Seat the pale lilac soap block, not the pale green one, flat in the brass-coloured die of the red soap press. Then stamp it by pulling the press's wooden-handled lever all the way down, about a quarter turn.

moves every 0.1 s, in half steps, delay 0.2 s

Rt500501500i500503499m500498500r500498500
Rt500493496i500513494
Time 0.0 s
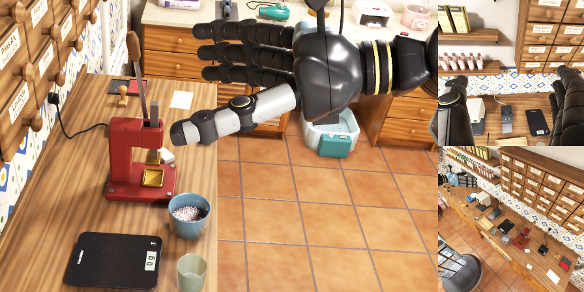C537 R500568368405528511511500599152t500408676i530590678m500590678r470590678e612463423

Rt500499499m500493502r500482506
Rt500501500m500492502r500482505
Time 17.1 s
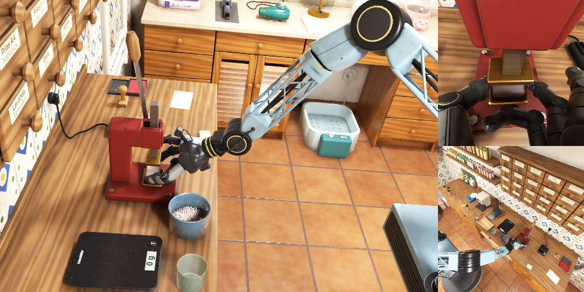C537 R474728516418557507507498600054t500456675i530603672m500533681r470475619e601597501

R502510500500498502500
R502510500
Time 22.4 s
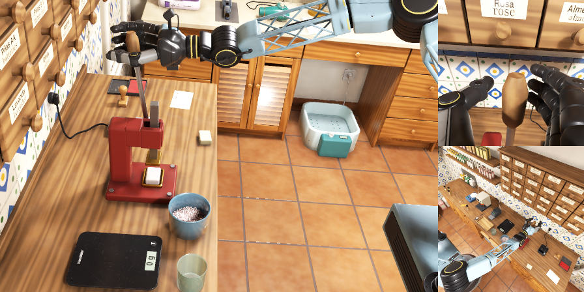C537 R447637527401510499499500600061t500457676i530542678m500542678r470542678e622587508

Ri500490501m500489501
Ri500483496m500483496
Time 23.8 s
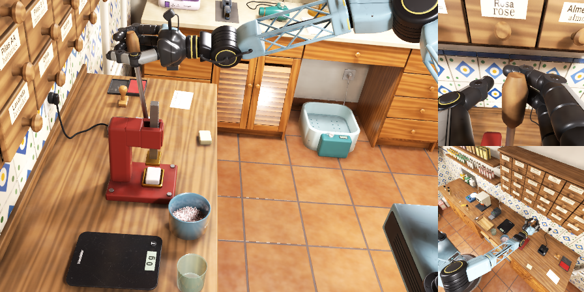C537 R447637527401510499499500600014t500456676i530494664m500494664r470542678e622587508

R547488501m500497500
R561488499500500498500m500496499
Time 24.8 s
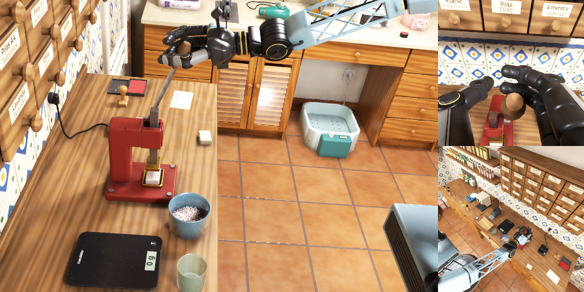C537 R487639527403526499499500600012t500457676i530493664m500492661r470542678e653566505

R586558500501500482500m500502504
R579564500501498484500m500500503
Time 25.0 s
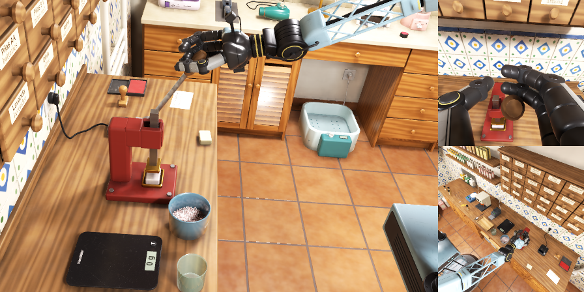C537 R494643527405530499499500600013t500457676i530493664m500493663r470542678e659564503

R571568501499498484500m500497501
R561568501499500484500m500494497
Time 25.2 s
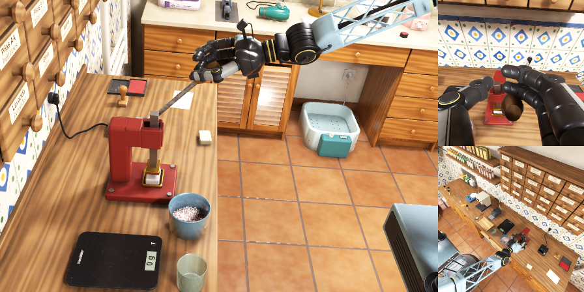C537 R505651527407537500499499600016t500457676i530493664m500496666r470542678e664562502

R547560499499500486500m500493494
R536552499500498488500
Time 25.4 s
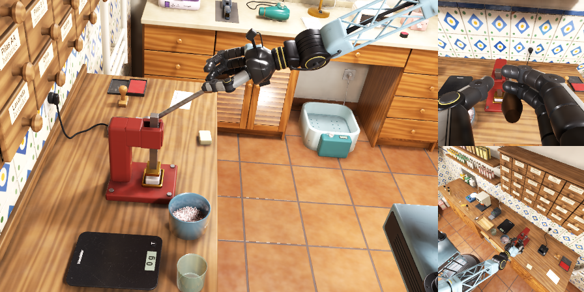C537 R512659527409542500500500600013t500457676i530493664m500493666r470542678e666562502

R526542499500498490500m500499496
R518532499501500494500m500502498
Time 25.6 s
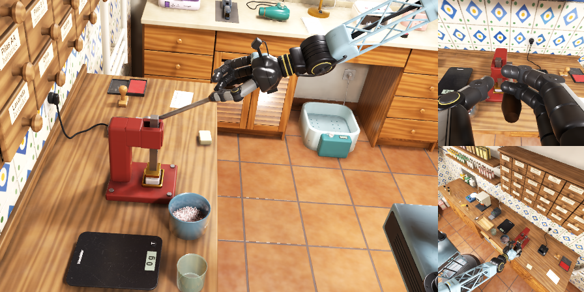C537 R516664527411546499499500600009t500457676i530493664m500489662r470542678e667562503

R512524498501500496500m500506500
R510520500499500496500m500508503
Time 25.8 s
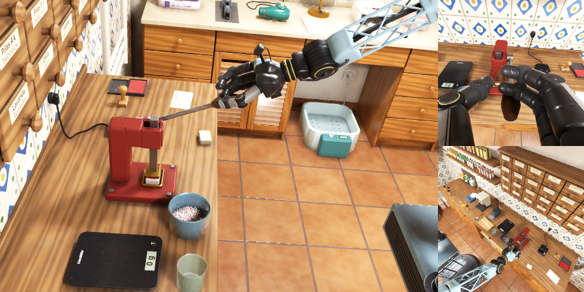C537 R518668527412548499499500600009t500457676i530493664m500490660r470542678e667563503

R508518501m500510507
R511520502m500508507
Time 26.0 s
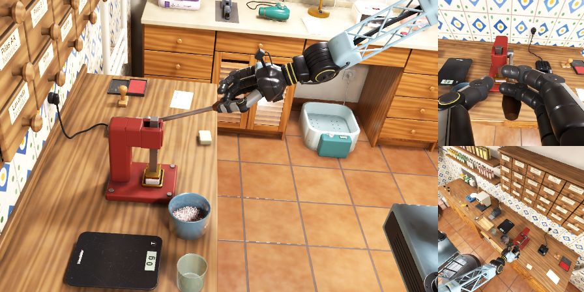C537 R519670527413549499499500600012t500457676i530493664m500492660r470542678e667563503

Rm500504505
Rm500501504
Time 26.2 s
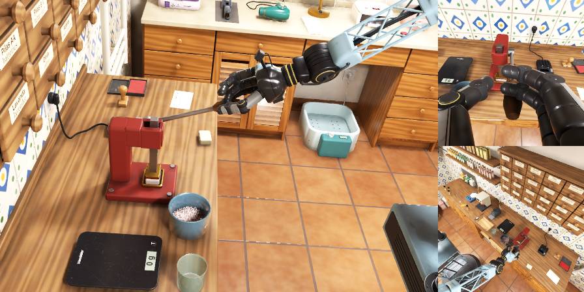C537 R520670526413549499498500600014t500457676i530493664m500494662r470542678e667563503

Rm500499503
Rm500497502
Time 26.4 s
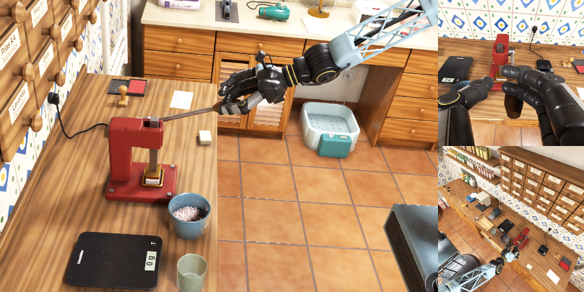C537 R520670526413550499498499600014t500457676i530493664m500494663r470542678e667563503

R505518505m500498502
R499506504
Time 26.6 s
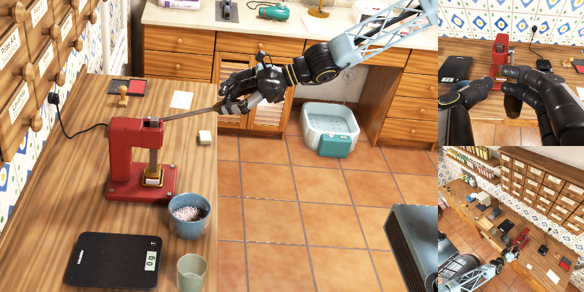C537 R520670527413550499498499600012t500457676i530493664m500492664r470542678e667563503

R493490503498502502500m500501502
R480470502499502508500m500503501
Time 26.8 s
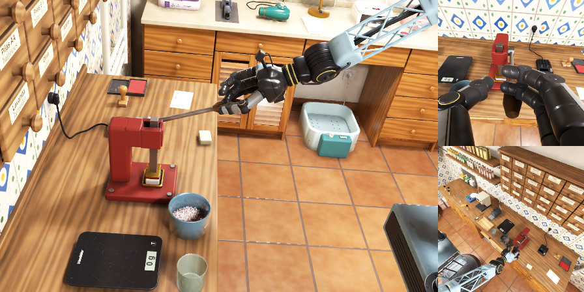C537 R520670527413550499499499600011t500457676i530493664m500491664r470542678e666562503

R467448500498500513500m500505501
R453432501499500514500m500506499
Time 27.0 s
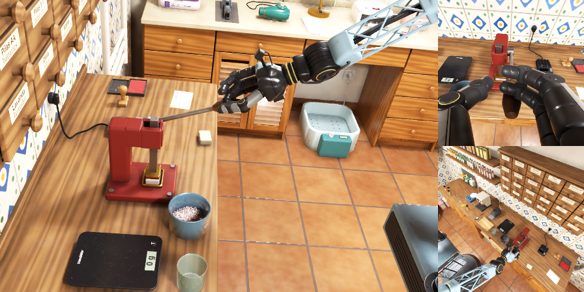C537 R519668527413549499499500600011t500457676i530493664m500491664r470542678e667562502

R441424499501500516500m500506499
R429426499501500518500m500503498
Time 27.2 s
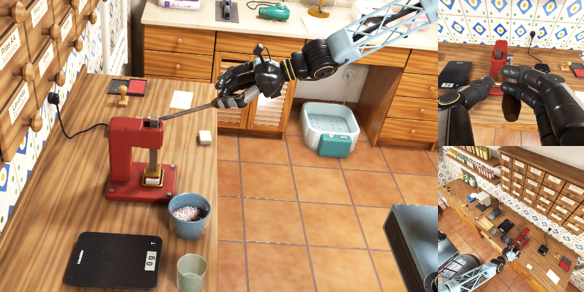C537 R513660527410544499499500600014t500457676i530493664m500494664r470542678e666562502

R423428500499500518500m500499499
R414436500499500518500m500494499
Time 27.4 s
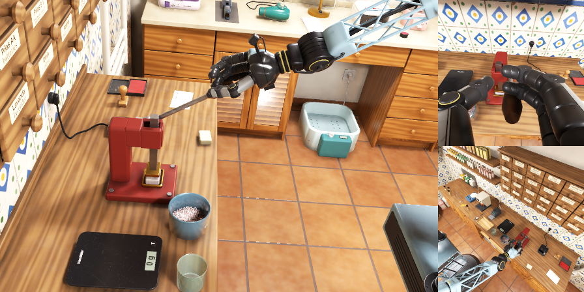C537 R505651527408538499499500600017t500457676i530493664m500497663r470542678e664562503

R406444499500500520500m500493500
R400454500500500520500m500493500
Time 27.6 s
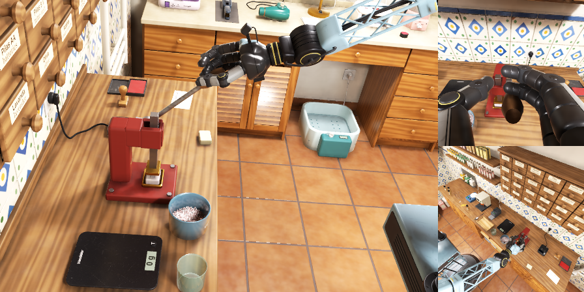C537 R499646527406534499499500600016t500457676i530493664m500496663r470542678e659564504

R398462501501502518500m500493500
R396472499501502518500m500495500
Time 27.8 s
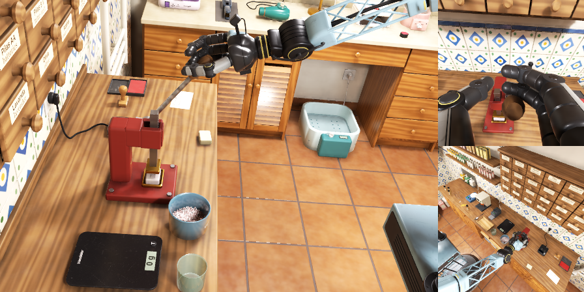C537 R488640527404527498498500600012t500457676i530493664m500492663r470542678e653568506

R394482497500502520500m500498500
R398496501499502518500m500503500e417556511
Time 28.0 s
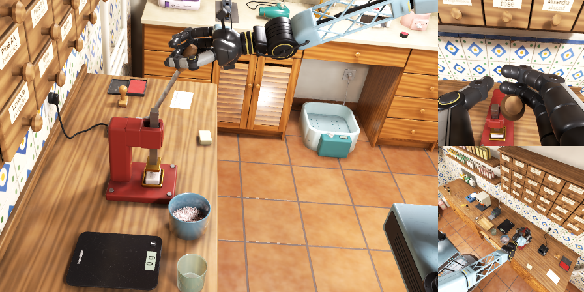C537 R477636527402522499499500600009t500457676i530493664m500489664r470542678e645572507

R406504499500502512500m500507500
R422508498501502508500m500507500
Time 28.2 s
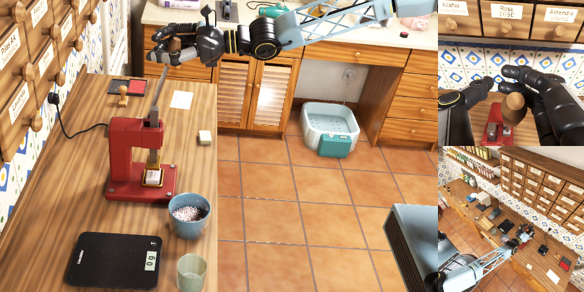C537 R463635527401514499499500600008t500457676i530493664m500488664r470542678e636578509

R438508497m500507500
R455510500m500506500
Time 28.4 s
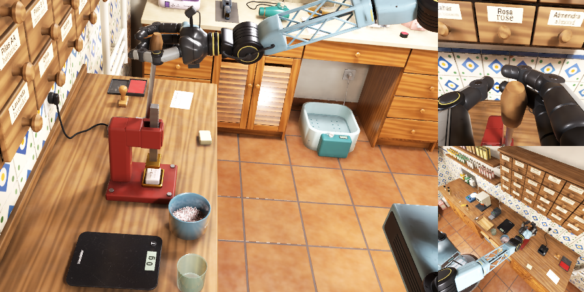C537 R454635527401511499499500600013t500457676i530493664m500493664r470542678e628583509

R470508502500500500500m500502499
R486504501m500497499
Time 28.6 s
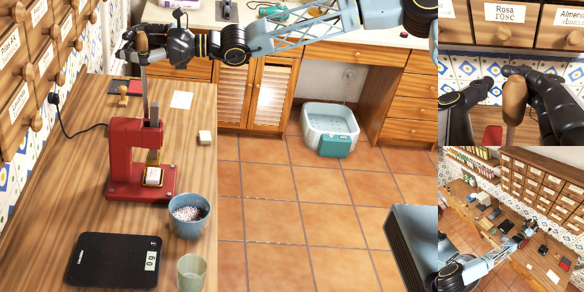C537 R448636527401510499499500600017t500457676i530493664m500497664r470542678e623586508

Rm500495500
hold
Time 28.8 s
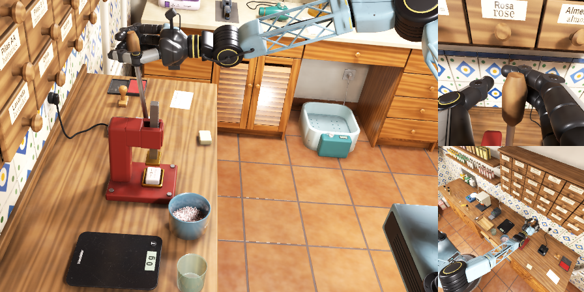C537 R447637527401511499498500600018t500457676i530493664m500498663r470542678e622588509

R502500500
Ri500508506m500506505
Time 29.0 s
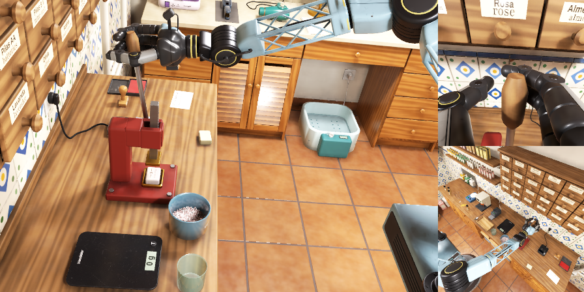C537 R447637527401510499499500600014t500456676i530493664m500494663r470542678e622588508

Ri500515508m500514508
Ri500515508m500515508
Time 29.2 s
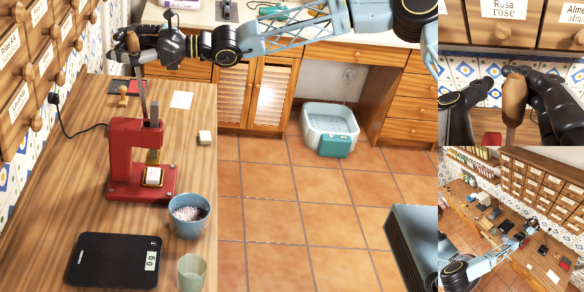C537 R447637527401510499499500600014t500456676i530493664m500494664r470542678e622588508

Ri500515507m500515507
Ri500516506m500516506
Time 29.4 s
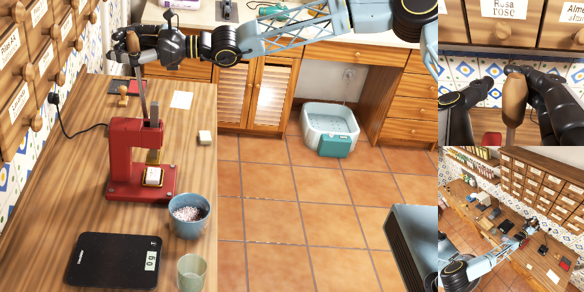C537 R447637527401510499499500600022t500456676i530502670m500502669r470542678e622587508

Ri500515505m500515505
Ri500513503m500514503
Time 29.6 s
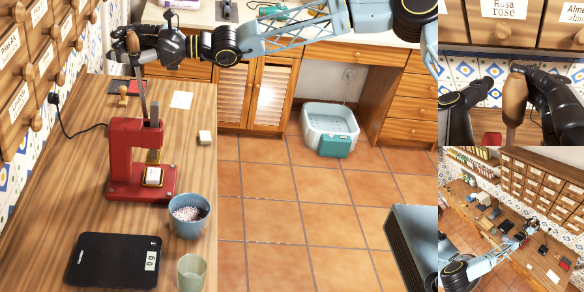C537 R447637527401510499499500600033t500456676i530513675m500513674r470542678e622587508

Ri500513502m500513502
Ri500512501m500513501
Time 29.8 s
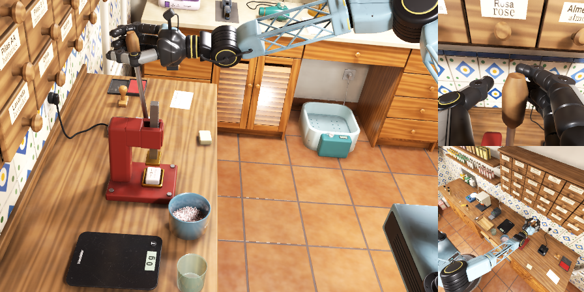C537 R447637527401510499499500600042t500456676i530522677m500522677r470542678e622587508

Ri500512500m500513501
Ri500511500m500511500
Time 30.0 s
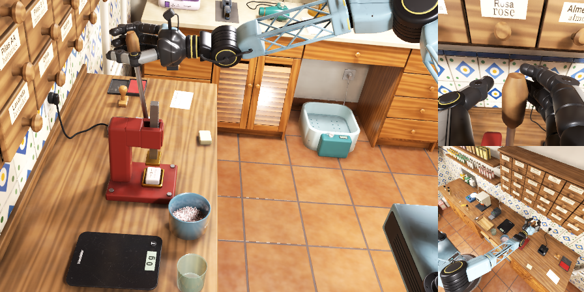C537 R447637527401510499499500600048t500456676i530528678m500528678r470542678e622587508

hold
hold
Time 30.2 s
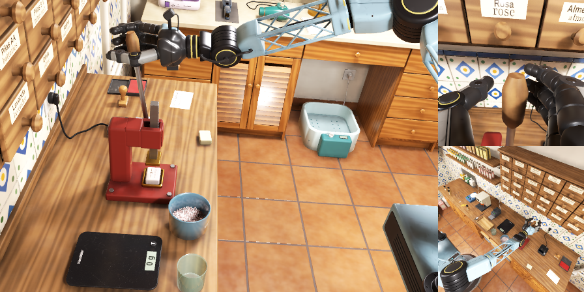C537 R447637527401510499499500600057t500456676i530536678m500537678r470542678e622587508

R514498501m500501500
R529496503
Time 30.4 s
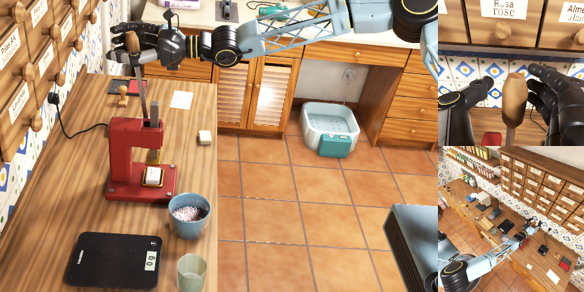C537 R447637527401510499499500600061t500456676i530540678m500540678r470542678e622587508

R545492504
R558492504
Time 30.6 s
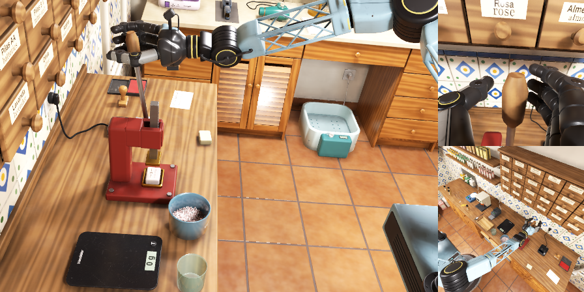C537 R448637527401510499499500600061t500456676i530540678m500540678r470542678e624586509

R570490505e562470505
R582486503e570468505
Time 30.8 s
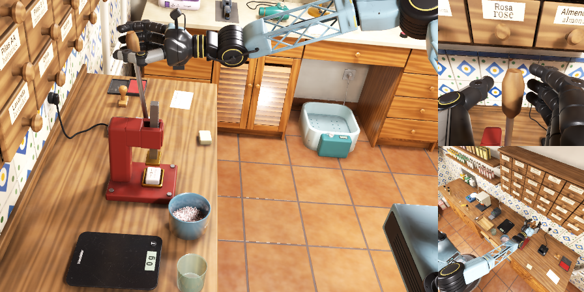C537 R454636527401510499499500600061t500456676i530540678m500541678r470542678e629582509

R586484502e573462501
R582484501e569464497
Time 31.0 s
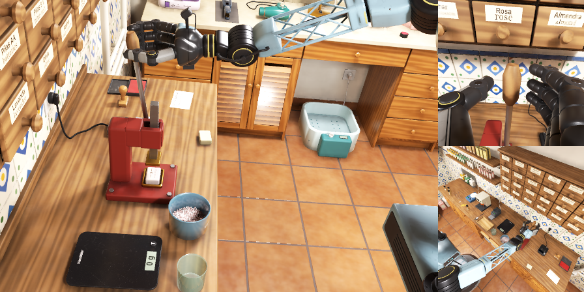C537 R464635528401510500499500600061t500456676i530540678m500541678r470542678e636579509

R571486499e560470495
R559488499e552476494
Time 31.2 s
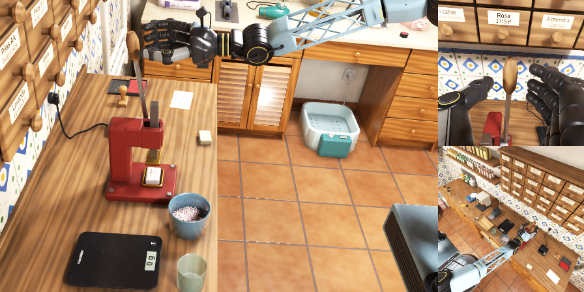C537 R473633528401510500500500600061t500456676i530540678m500541678r470542678e644574508

R545490500
R533492500
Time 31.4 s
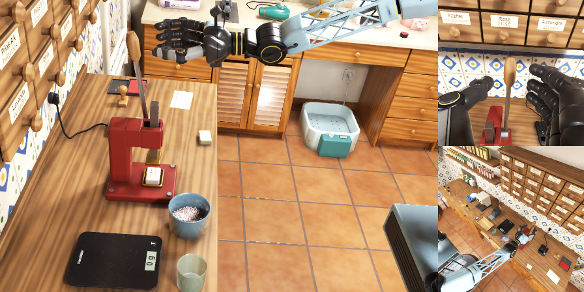C537 R478632528401510499499500600061t500456676i530540678m500541678r470542678e649571507

R518496499
hold
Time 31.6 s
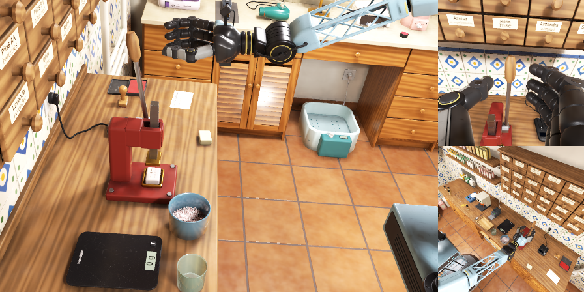C537 R483631528401510499499500600061t500456676i530540678m500541678r470542678e652569507

hold
hold
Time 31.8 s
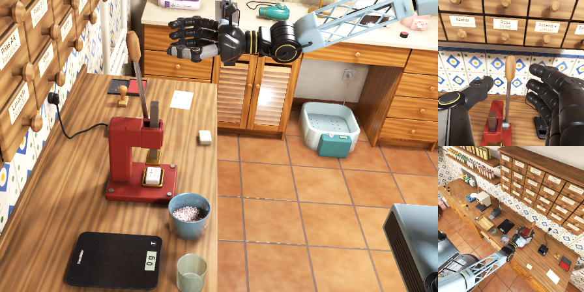C537 R484631528401510499499500600061t500456676i530540678m500541678r470542678e653569507

hold
hold
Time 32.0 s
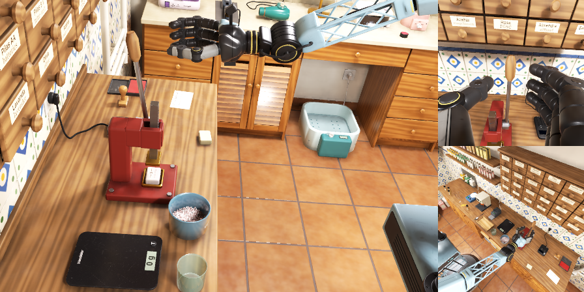C537 R484631528401510499499500600061t500456676i530540678m500541678r470542678e653569507

hold
hold
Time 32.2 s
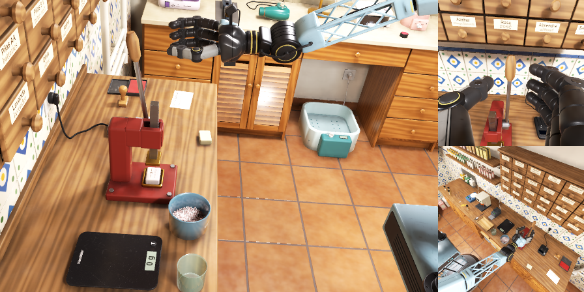C537 R484631528401510499499500600061t500456676i530540678m500541678r470542678e653569507

hold
hold
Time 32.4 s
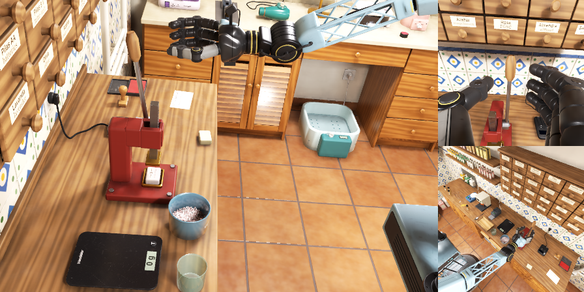C537 R484631528401510499499500600061t500456676i530540678m500541678r470542678e653569507

hold
hold
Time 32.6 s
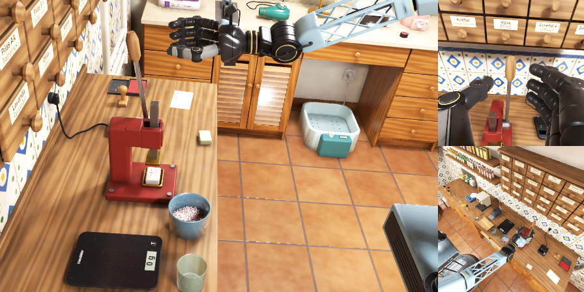C537 R484631528401510499499500600061t500456676i530540678m500541678r470542678e653569507

done
